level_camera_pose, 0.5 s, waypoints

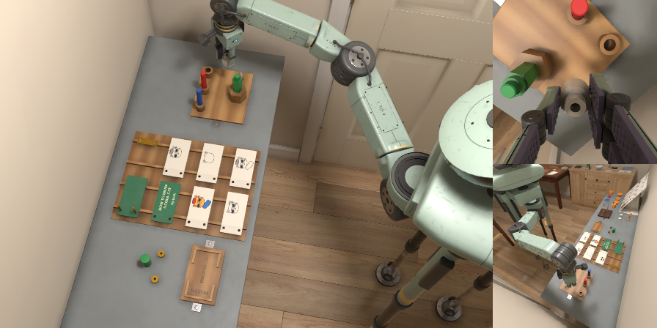R -31 1449 1057, 0 100 0, -53 0 85, 27. Base. Camera 1579, 1 90 44, 100 -2 0
R492862514500600500447500585027 B500500500

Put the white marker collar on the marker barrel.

R498855505500600500420500560000
